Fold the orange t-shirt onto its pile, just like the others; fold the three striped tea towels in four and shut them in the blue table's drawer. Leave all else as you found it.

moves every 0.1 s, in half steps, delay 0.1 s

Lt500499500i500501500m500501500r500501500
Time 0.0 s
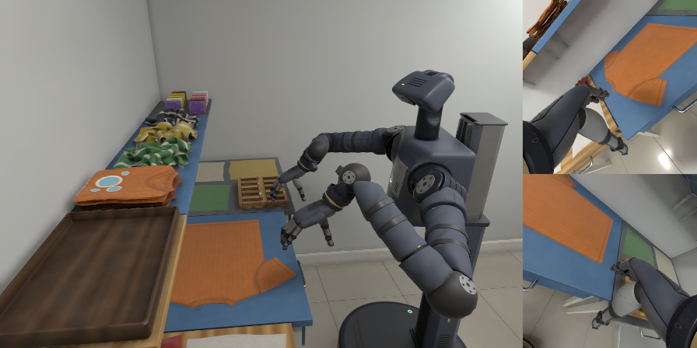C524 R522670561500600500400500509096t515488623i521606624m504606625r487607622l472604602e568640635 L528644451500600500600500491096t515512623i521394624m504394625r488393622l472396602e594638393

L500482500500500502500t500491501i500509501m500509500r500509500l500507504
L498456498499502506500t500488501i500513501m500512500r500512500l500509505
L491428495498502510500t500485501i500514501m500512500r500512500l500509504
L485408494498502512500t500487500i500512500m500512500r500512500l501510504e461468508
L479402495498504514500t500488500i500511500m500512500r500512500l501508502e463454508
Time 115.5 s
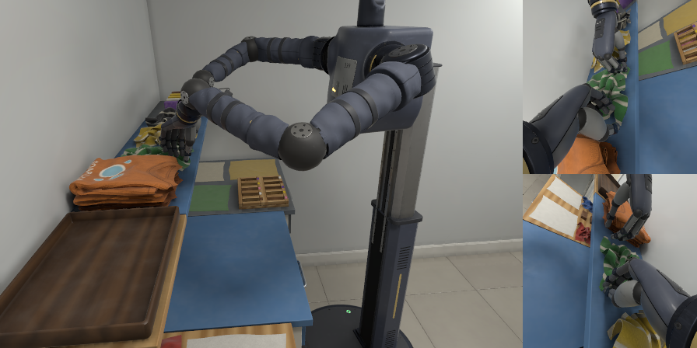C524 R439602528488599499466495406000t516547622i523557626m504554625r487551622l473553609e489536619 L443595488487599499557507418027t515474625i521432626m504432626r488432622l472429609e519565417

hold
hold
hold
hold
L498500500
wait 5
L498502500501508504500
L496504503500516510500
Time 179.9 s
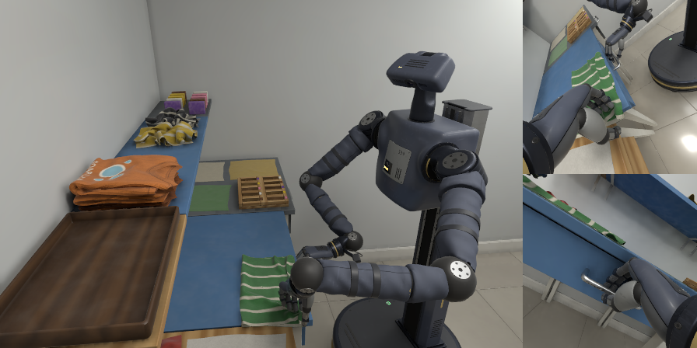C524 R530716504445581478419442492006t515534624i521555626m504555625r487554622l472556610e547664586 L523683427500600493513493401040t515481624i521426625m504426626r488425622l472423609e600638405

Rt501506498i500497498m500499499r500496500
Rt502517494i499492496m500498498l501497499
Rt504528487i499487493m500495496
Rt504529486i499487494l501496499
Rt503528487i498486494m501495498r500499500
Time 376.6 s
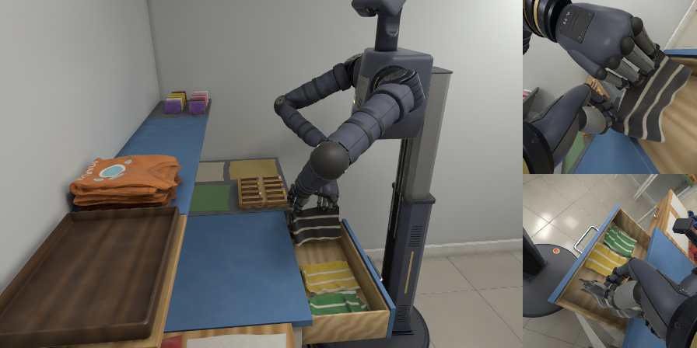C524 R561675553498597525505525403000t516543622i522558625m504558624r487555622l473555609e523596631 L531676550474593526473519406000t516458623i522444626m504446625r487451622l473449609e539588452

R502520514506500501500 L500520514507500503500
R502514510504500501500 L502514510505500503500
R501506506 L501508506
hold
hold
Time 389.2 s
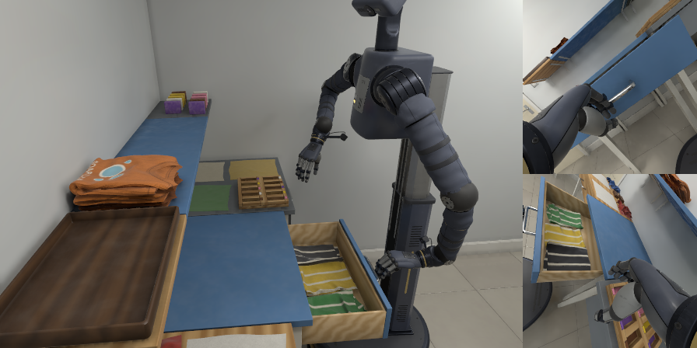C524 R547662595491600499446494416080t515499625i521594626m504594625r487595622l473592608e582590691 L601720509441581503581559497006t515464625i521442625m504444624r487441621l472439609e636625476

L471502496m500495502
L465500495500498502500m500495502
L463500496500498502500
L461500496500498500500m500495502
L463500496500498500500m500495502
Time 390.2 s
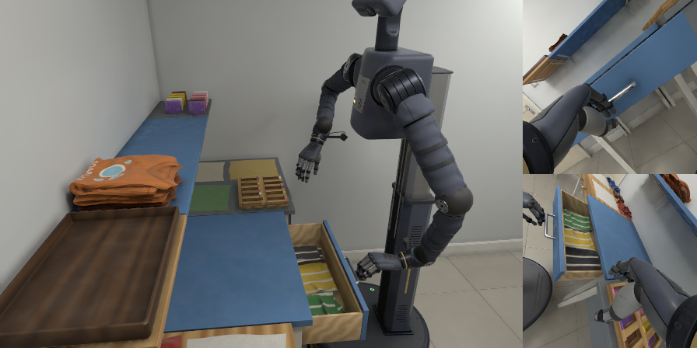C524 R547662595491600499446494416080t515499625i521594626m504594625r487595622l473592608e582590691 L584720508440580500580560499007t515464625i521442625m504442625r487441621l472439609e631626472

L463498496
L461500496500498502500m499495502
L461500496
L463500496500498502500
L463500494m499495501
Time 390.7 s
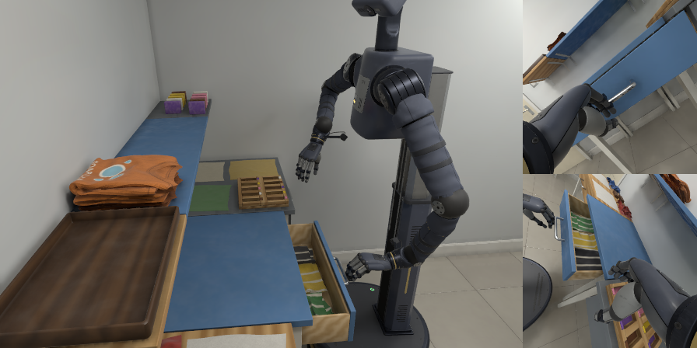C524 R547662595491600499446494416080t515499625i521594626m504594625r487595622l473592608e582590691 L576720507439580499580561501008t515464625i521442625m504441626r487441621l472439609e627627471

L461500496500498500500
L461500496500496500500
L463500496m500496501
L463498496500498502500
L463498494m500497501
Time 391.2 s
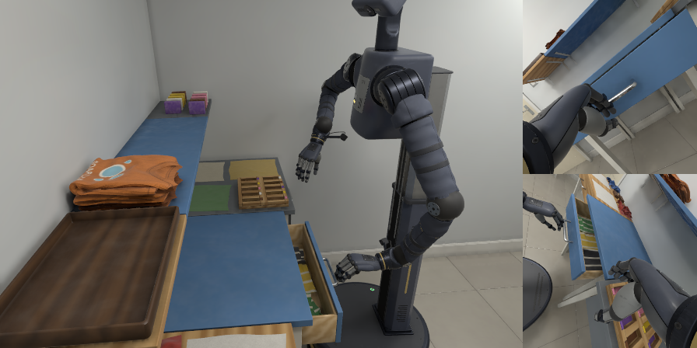C524 R547662595491600499446494416080t515499625i521594626m504594625r487595622l473592608e582590691 L565720506439579498579561502008t515464625i521442625m504441625r487441621l472439609e624628470

L461500496500498500500
L461500496
L463500496500498502500
L463500496500496502500
L463500496m500497502
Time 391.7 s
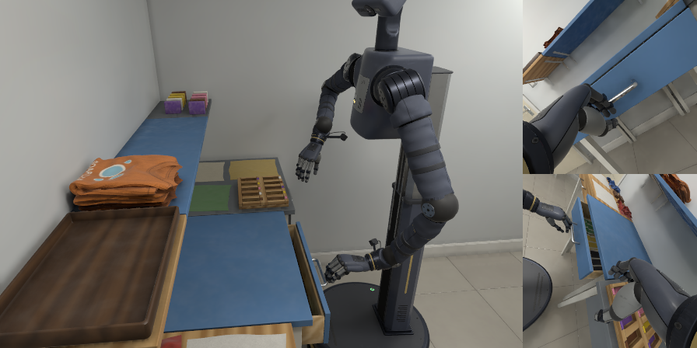C524 R547662595491600499446494416080t515499625i521594626m504594625r487595622l473592608e582590691 L556720505438578497578562504008t515464625i521442625m504441625r487441621l472439609e620629470

L465500495
L469500495500498500500m500498501
L471500496
L475500498
L479500497
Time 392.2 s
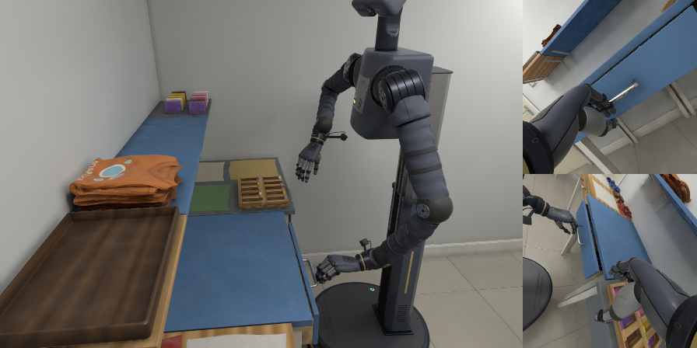C524 R547662595491600499446494416080t515499625i521594626m504594625r487595622l473592608e582590691 L548720505438578496578562505008t515464625i521442625m504441626r487441621l472439609e617630470

L483500497500498500500m500498501
L490500498
hold
hold
L496500499
L492500499
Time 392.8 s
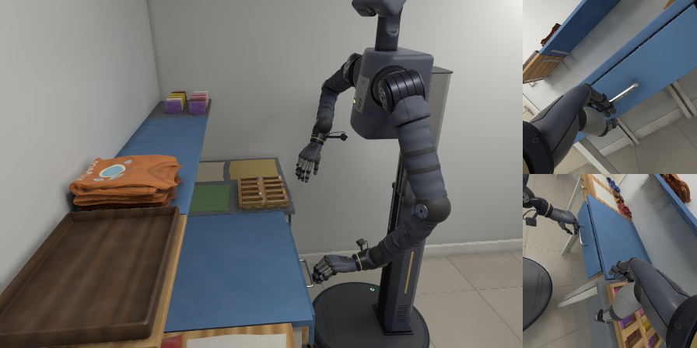C524 R547662595491600499446494416080t515499625i521594626m504594625r487595622l473592608e582590691 L546720504438578495578562506007t515464625i521442625m504442626r487441621l472439609e616631470

L490502500500498502500m499498500
L488502498
L488500498
L489500496m500497501
L489500496
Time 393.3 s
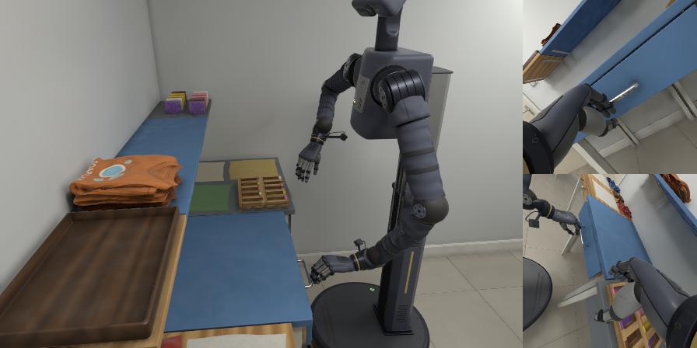C524 R547662595491600499446494416080t515499625i521594626m504594625r487595622l473592608e582590691 L544720504437578495577563507007t515464625i521442625m504443625r487441621l472439609e615631471

L488500498
L488500498
L488500498m500496502
L488500498
L488500498
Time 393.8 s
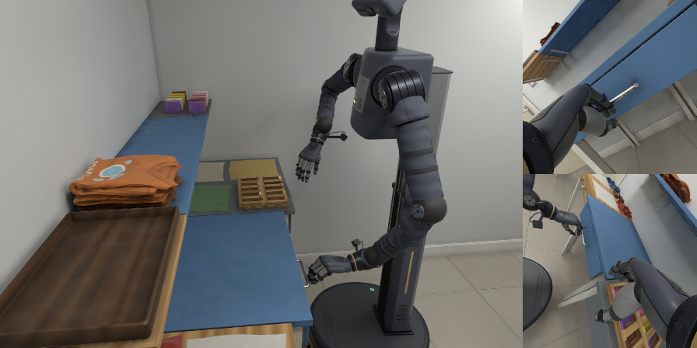C524 R547662595491600499446494416080t515499625i521594626m504594625r487595622l473592608e582590691 L541720504437578495577563507007t515464625i521442625m504442625r487441621l472439609e614632471

L488500498
L488500498
L488500498m500496501
L490500498
L488500498
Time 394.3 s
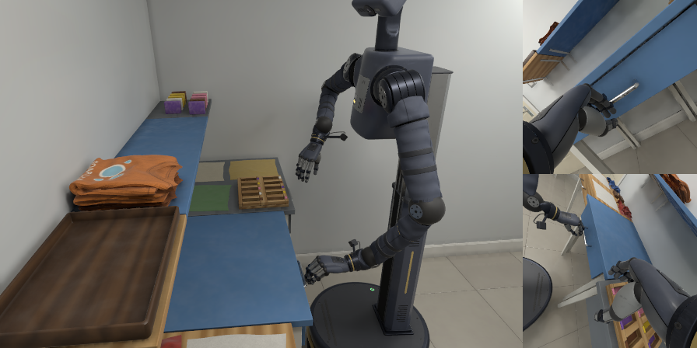C524 R547662595491600499446494416080t515499625i521594626m504594625r487595622l473592608e582590691 L539720504437578495577563507007t515464625i521442625m504443625r487441621l472439609e612632471

R498500500 L486502498
L484502499m499493503
L498502500
Lm499491504
Lm500491503
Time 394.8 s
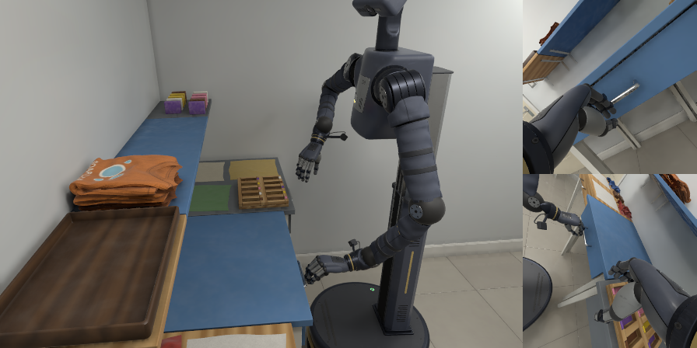C524 R547662595491600499446494416080t515499625i521594626m504594625r487595622l473592608e582590691 L539720504437577495577563507007t515464625i521442625m504443625r487441621l472439609e612632471

hold
hold
hold
L508498497500502498500
L521496495499504496500t500504500i500496500m500489502r500497500l500497500
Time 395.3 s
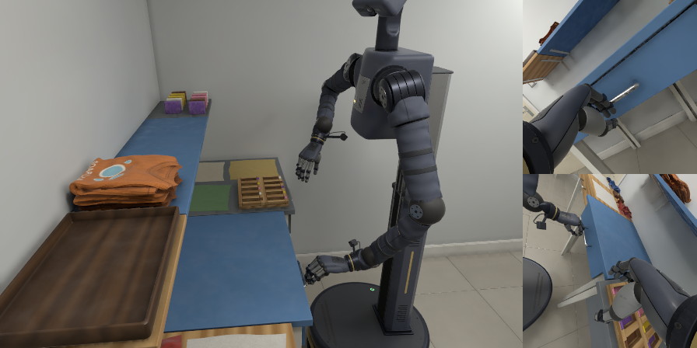C524 R547661595491600499446494416080t515499625i521594626m504594625r487595622l473592608e582590691 L539720504437578495577563507008t515464625i521442625m504441626r487441621l472439609e612632471

L535492492499506494500t500512500i500488500m500484500r500488500l500489500
L543486493501508494500t500520500i500484500m500484498r500482500l500482500
L545480493501508492500t500524499i500479500m500486498r500479500l498477500
L543472493500508490500t500525500i500474500m500484500r500477500l499480498
R500500500 L540466494500510488500m500486500l501487498
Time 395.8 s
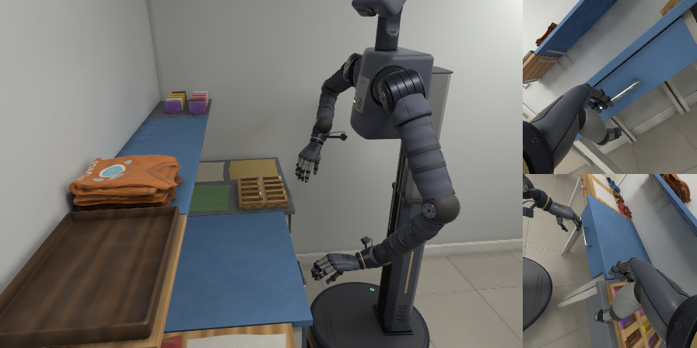C524 R547662595491600499446494416080t515499625i521594626m504594625r487595622l473592608e582590691 L550716502442582498582558501053t515487625i521421626m504418625r487419622l471416610e618627464

L538462494500510488500r500490500
L533458493500510490500l501497499
L529458491500510488500l500497499
L522458488500510488500
L518458487498510488500
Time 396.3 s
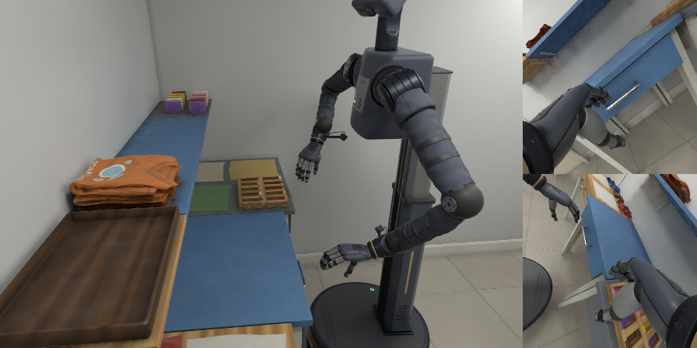C524 R547662595491600499446494416080t515499625i521594626m504594625r487595622l473592608e582590691 L559705500453588503588548493080t514501625i521406626m504406626r487406622l472405607e623615450

L514458486498512486500
L514456484498512486500
L513454480498512486500
L511452480498512486500
L509452480498512486500
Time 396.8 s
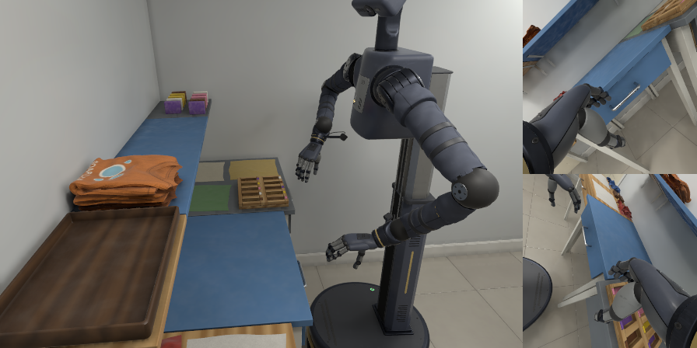C524 R547662595491600499446494416080t515499625i521594626m504594625r487595622l473592608e582590691 L564693495465594506592535482080t514501625i521406626m504406626r487406622l472404607e621600437

L507452479498512488500
L505452479498512486500
L501454480498514486500
L499454480498514488500
L495454481496514490500
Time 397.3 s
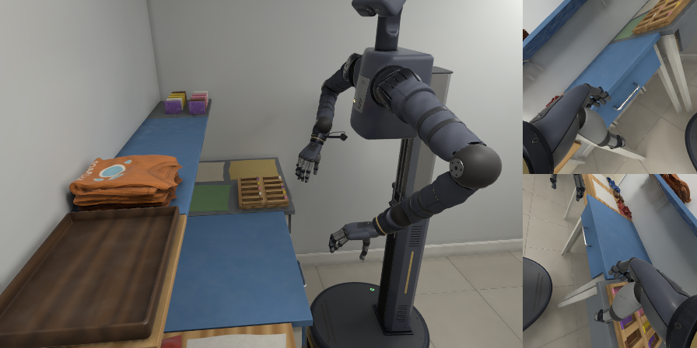C524 R547662595491600499446494416080t515499625i521594626m504594625r487595622l473592608e582590691 L566681490477597507593524471080t514501625i521406626m504406626r487406622l472404607e611581426

L491458483496514490500
L490462485496512490500
L492470489497510492500
L495478491497506496500
L497488494500504498500
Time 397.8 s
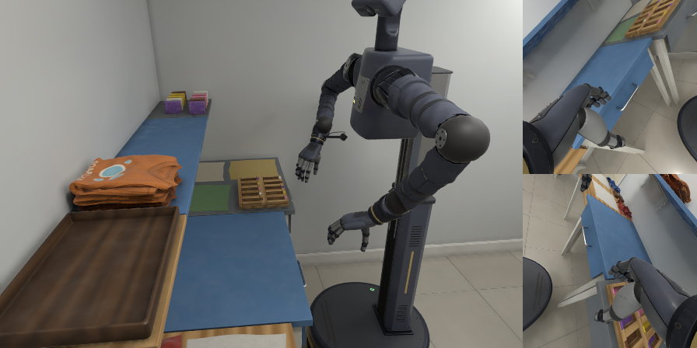C524 R547662595491600499446494416080t515499625i521594626m504594625r487595622l473592608e582590691 L564669486487599506590514459080t514501625i521406626m504406626r487406622l472404607e599564421

hold
L500500500
hold
hold
hold
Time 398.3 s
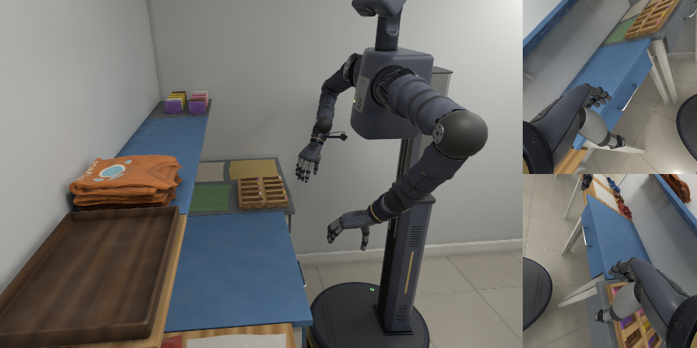C524 R547662595491600499446494416080t515499625i521594626m504594625r487595622l473592608e582590691 L564668485488599506590513458080t514501625i521406626m504406626r487406622l472404607e597562421

hold
hold
hold
hold
hold
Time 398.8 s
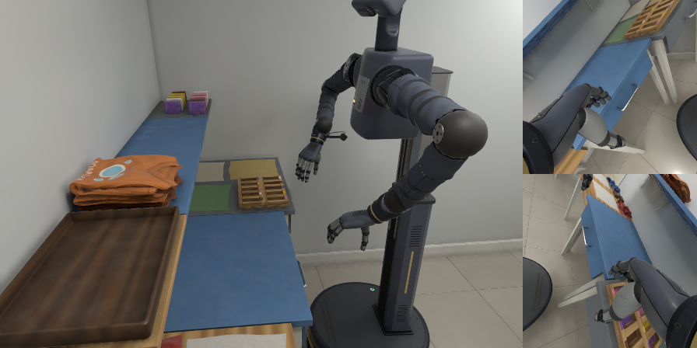C524 R547662595491600499446494416080t515499625i521594626m504594625r487595622l473592608e582590691 L564668485488599506590513458080t514501625i521406626m504406626r487406622l472404607e597562421

done
